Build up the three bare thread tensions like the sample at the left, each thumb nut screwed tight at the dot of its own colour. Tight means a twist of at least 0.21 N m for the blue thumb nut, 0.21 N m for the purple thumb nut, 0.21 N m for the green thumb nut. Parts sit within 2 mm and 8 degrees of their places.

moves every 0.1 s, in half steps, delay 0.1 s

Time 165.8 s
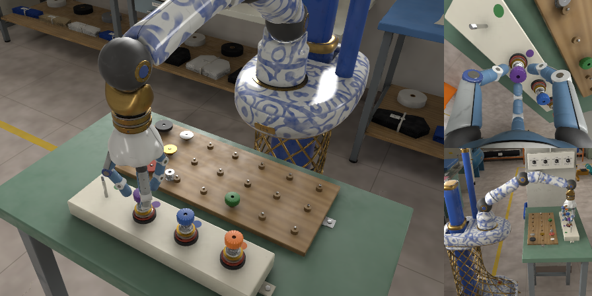C538 R469627385500600500600500495037t500473646i523514647m477513646e513552452

R500500500500442500500
R500500500500470500500t500504501i495497500m504498501
Rt500504501i498499500m504498501
Rt500505500i500500499m504498500
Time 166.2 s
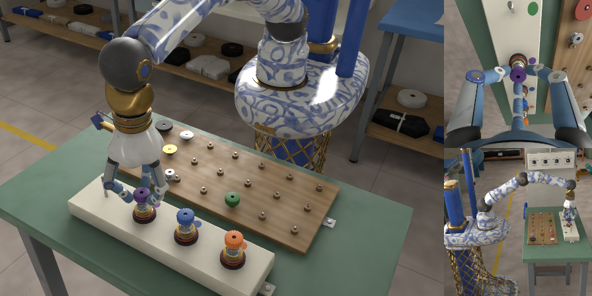C538 R469627385500600500591500542029t500477647i519511647m481511647e511551453

Rt500504498i495496497m505497497
R500502500500508500500t500508496i488492494m511494494
R501500502500550500500t500511494i484490492m514491492
R500500500500596500500i485491493
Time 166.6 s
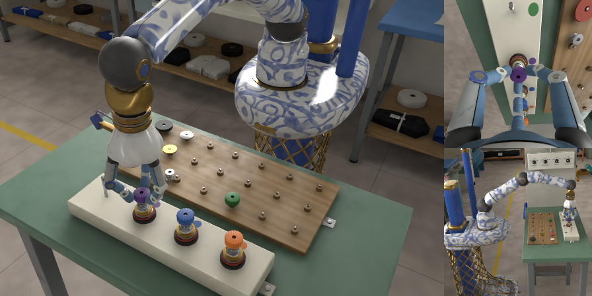C538 R469627385500600500591500540026t500480647i518511646m482511647e511551453

R500498500500614500500t500511495i484492493m514491493
R500498500500618500500t500512494i483491491m516490491
R500498500498618501500t500514494i481490490m518489490e521504488
R500498500499618503500t500515493i480490489
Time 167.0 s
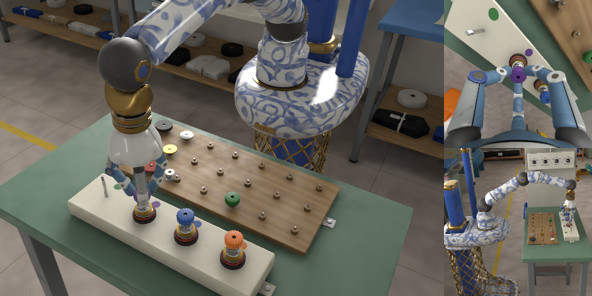C538 R469627385500600500593500463024t500480646i518510646m483510646e513552451

R500498500500618500500
R500498500498618501500
R500498500498618501500
R500498500498618501500
